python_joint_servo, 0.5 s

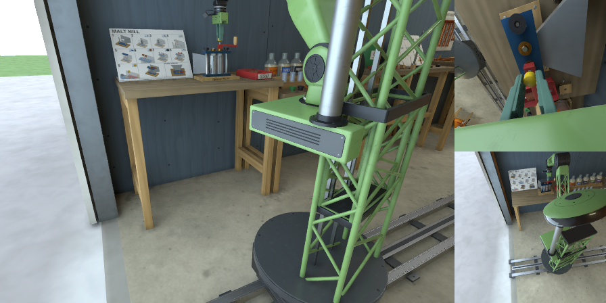R joints 14 35 90 0 54 -91, 872 -205 1007, 0 0 -100, 97 -24 0, 21. Torso joints 560. Base. Camera -367 773 1018, 70 -59 -40, -64 -77 1
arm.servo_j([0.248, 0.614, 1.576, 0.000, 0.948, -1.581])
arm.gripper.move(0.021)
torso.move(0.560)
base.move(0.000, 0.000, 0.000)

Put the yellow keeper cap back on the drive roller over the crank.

arm.servo_j([0.247, 0.627, 1.592, 0.000, 0.919, -1.580])
arm.gripper.move(0.000)
